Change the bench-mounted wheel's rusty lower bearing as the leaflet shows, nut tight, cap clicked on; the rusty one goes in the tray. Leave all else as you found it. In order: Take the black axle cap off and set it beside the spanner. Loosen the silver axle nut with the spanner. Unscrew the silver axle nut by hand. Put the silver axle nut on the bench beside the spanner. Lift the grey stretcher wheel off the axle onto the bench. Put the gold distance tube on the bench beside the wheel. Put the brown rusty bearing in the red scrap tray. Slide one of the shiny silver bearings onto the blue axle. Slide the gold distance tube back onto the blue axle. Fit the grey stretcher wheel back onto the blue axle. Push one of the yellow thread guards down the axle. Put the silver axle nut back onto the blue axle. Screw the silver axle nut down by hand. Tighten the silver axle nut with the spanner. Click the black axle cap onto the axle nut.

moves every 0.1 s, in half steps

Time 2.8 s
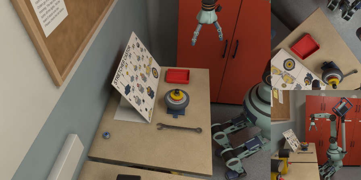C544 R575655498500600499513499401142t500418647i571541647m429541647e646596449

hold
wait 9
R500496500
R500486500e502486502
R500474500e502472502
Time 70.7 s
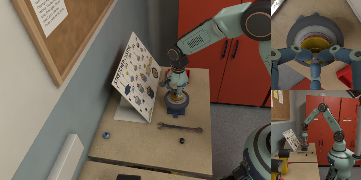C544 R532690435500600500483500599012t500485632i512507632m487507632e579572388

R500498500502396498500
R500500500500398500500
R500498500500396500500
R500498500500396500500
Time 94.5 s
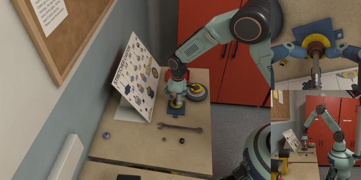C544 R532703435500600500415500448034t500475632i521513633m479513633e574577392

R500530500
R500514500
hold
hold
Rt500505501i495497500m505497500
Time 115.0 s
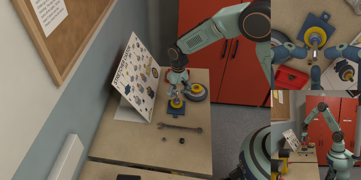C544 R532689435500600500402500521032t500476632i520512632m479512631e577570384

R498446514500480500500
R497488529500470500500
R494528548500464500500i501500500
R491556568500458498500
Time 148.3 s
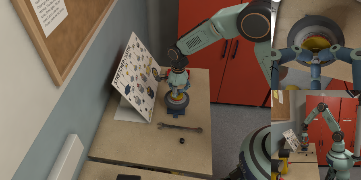C544 R532690435500600500548500588012t500486632i513506631m488507631e575571386

R502502500500604500500
R502502500500604500500
R502502500500606502500
R502502500500606502500
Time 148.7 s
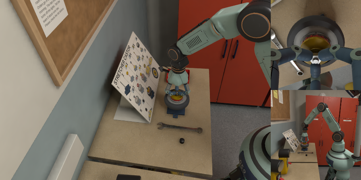C544 R532690435500600500596500526012t500486632i513506631m488506631e576571386

R502502500500604500500
R500502500500604500500
R500502500500600500500i494498497m505497497
R502502500500578500500t500501499i498499499m502499499
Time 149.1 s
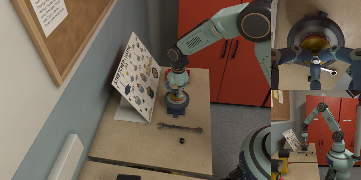C544 R532690435500600500588500453012t500486632i512506631m487506631e576571386

R500502500500550500500t500499500i501500500m499500500
R500502500500526500500t500497500i503501500m497502500
R500502500500504500500t500496500i504502500m497502500
R500502500500482500500i503502500
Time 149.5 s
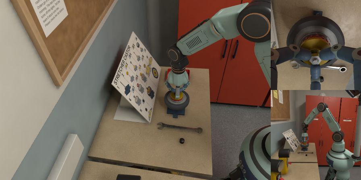C544 R532691435500600500580500440017t500483632i515507631m485508631e575571386

R500502500500462500500
R500500500500434500500t500499500i501502500
R500500502500410500500i501502501m499501501
R500500502500398500500
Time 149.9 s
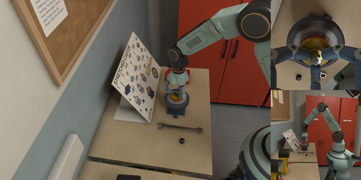C544 R532691435500600500600500493022t500481632i517509632m484509632e575571386

R500500500500396498500m499501501
R500498500500396498500
R500500500500396500500
R500500500500396500500
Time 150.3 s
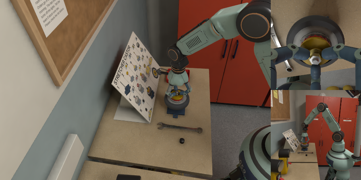C544 R532691435500600500581500558023t500481632i517509632m483509633e575571386

R500500500500398500500
R500500500500398500500
R500500500500396500500
R500500500500396500500
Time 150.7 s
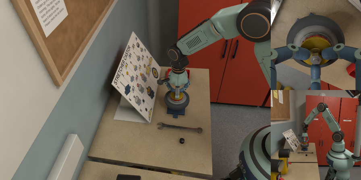C544 R532691435500600500506500600023t500481632i517509632m483509633e575571386

R500500500500398500500
R500500500502396500500
R500500500502396498500
R500500500500398498500
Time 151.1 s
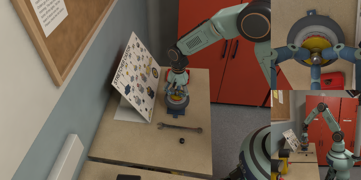C544 R532691435500600500433500574023t500481632i517509632m483509633e575571386

R500500500500398500500
R500500500500396500500
R500498500500396498500
R500500500500396498500
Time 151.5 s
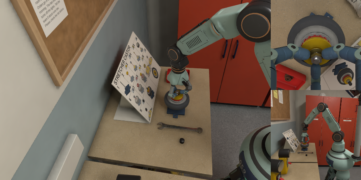C544 R532690435500600500400500505023t500481632i517509632m483509633e575571386

R500500500500396500500
R500500500500398500500
R500500500502396500500
R500500500502398500500
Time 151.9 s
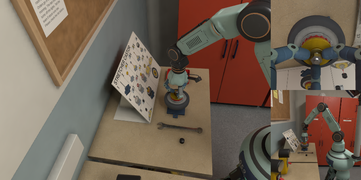C544 R532690435500600500426500433023t500481632i517509632m483509633e575571386

R500500500500398500500t500505500i496498500m504498500
R500500500500396498500
R500500500500404498500i496498500m504498500
R500500500500440500500t500504500i496498500m500500499
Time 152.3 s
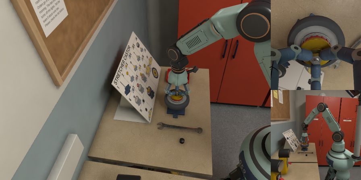C544 R532690435500600500489500401015t500485632i514508633m486508633e575571386

Rt500499500i496498500
R502500500500496500500t500500499i498499499m502499499
Rt500502498i496498497m507497497
Rt500504497i495497495m508496496
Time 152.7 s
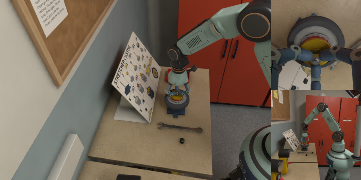C544 R532690435500600500494500400013t500485632i512507632m486508632e575571386

R500500500500508500500
R500498500500546500500
R500498500500584500500
R500500500500600502500t500504498m506495496
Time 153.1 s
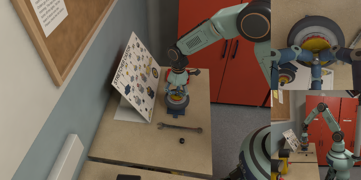C544 R532691435500600500452500412013t500486631i512507632m487508632e575571386

R500500500500602502500i493497496m507494496
R500498500500604500500t500505497i492496495m507494495
R500498500500604500500
R500500502500604500500
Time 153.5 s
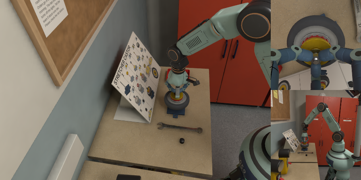C544 R532691435500600501404500472012t500486632i512506632m487507632e575571386

R502500502498604500500
R502498502498604502500
R502498502500604502500
R502500500500604500500
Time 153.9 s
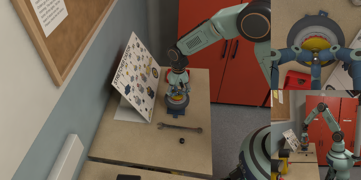C544 R532691435500600500413500549012t500486631i513506632m488507632e575571386

R502500500500604500500
R502498502498604502500
R502498502498604502500
R502500502500604500500
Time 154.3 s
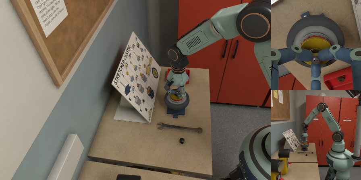C544 R532691435500600500473500596012t500486632i513506632m488507632e575571386

R502500500500602500500
R502498500500604502500
R502498500500604502500
R502500500498604500500
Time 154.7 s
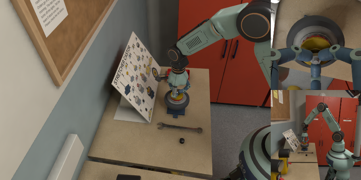C544 R532691435500600500549500587012t500486632i513506632m488507632e575571386

R502500500498604500500
R502498500500604500500
R502498500500604500500m506494496
R502500500500604502500
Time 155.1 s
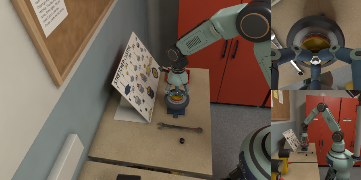C544 R532691435500600500597500526012t500485632i512506632m488506632e575572386

R502500500500604502500
R500498500500604500500
R500500500500598500500t500504497i494498496m505496496
R500500500500576500500t500501499i498499499m502499499
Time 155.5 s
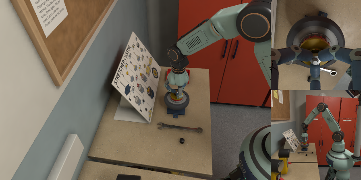C544 R532691435500600500588500453012t500485632i512506632m487506632e575571386

R500498500500552500500t500499500i501500500m499500500
R500500500500526500500t500497500i503501500m498502500
R500500500500504500500t500496500i504502500m497502500
R500500500500482500500
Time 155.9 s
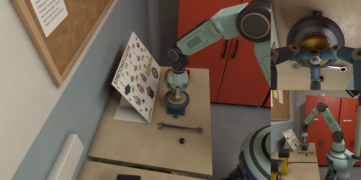C544 R532691435500600500581500441019t500482632i515507632m485508632e575571386

R500500500500462500500i503502500m498501500
R500500500500434500500m499501500
R500500500500410500500i501502500m499501500
R500500500500400500500t500500501
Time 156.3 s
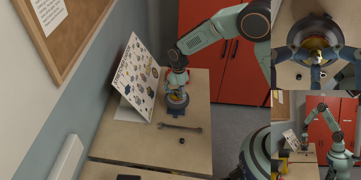C544 R532691435500600500598500483022t500480632i517509632m483509633e575571386

R500500500500396500500
R500500500502396500500
R500500500502396500500
R500500500500396498500
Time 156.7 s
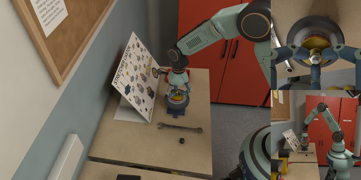C544 R532691435500600500576500566023t500480633i517510632m483509633e575571386

R500500500500396498500
R500500500500396500500
R500498500500398500500
R500500500500398500500
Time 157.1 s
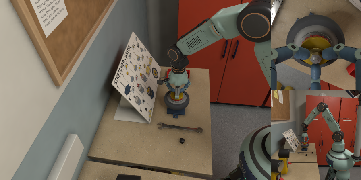C544 R532690435500600500507500600023t500480633i517510632m483509633e575571386

R500500500500396500500
R500500500500396498500
R500500500500398498500
R500500500500398500500
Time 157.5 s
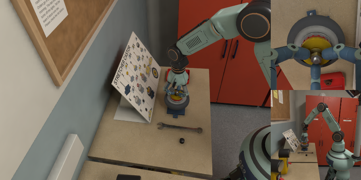C544 R532691435500600500434500575023t500480633i517510632m483509633e575571386

R500500500500396500500
R500500500502396500500
R500500500502398500500
R500498500500396498500
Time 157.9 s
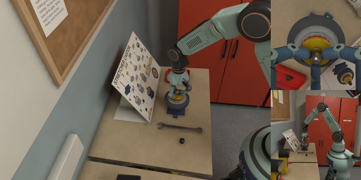C544 R532690435500600500400500506023t500480633i517510632m483509633e576571386

R500500500500396498500
R500500500500398500500
R500500500500396500500
R500500500500396500500
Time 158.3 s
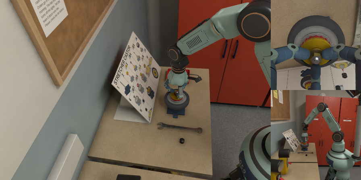C544 R532690435500600500426500433023t500480633i517510632m483509633e576571386

R500500500502398500500t500505500i496498500m505498500
R500500500502398500500
R500500500500404498500t500505500
R500500500500438498500t500502500i496498501m500500499
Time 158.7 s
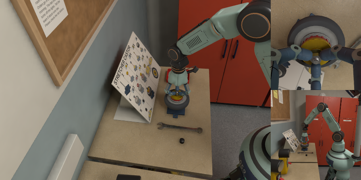C544 R532690435500600500489500401015t500485633i514508632m486508633e575571386

Rt500499499i496498500
Rt500500499i499500500m501499499
Rt500503498i498498497m505497498
R500500500500508500500t500505497i495497495m508496496
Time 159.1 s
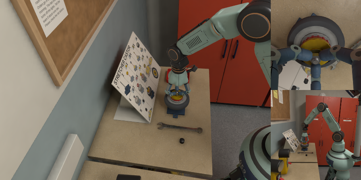C544 R532690435500600500492500400014t500485632i513507632m486508632e575571386

R500500500500544500500
R500500500500582502500
R500500500500600502500t500504498i494497497m506495496
R500498500500604500500t500505497i493497496m507495495
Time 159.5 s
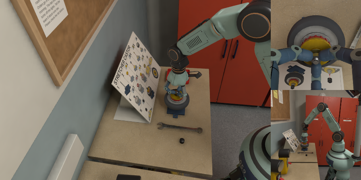C544 R532691435500600500444500417013t500486632i512507632m487508632e576571386

R500498500500604500500t500506497i492497495m508494495
R500500500498604500500m508494494
R502500502498604502500
R500500502500604502500i492496495
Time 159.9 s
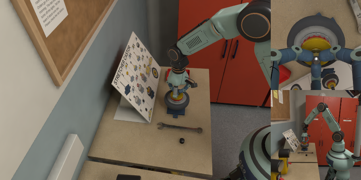C544 R532691435500600500400500492012t500487632i512507632m488508632e575571386

R500500500500602500500
R500500500500604500500
R500500502500604500500
R500500502498604502500
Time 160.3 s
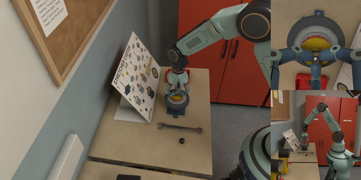C544 R532691435500600500424500565012t500486632i512507632m488507632e575571386

R502500502498604502500
R502500502500604500500
R500500502500604500500
R502500502500604500500
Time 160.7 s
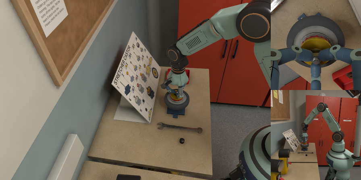C544 R532691435500600500493500600012t500486632i513507632m488507632e575571386

R502500502500604502500
R502500500500602502500
R502500500500602500500
R502500500498604500500
